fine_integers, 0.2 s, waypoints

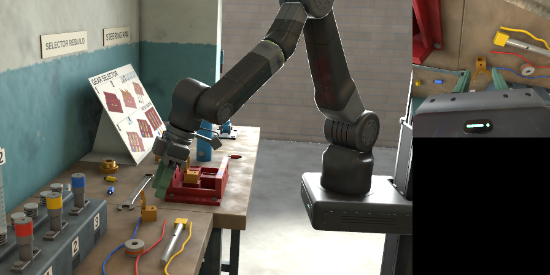R 569 328 77, 33 9 -94, -27 96 0, 47. Base. Camera 415 1327 477, 5 -96 -27, -100 -6 3
56857,32828,7696,-3880,27690,634,4685,0,0,0

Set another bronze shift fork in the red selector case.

57494,32956,5561,-3745,27750,713,4686,2,1,-1
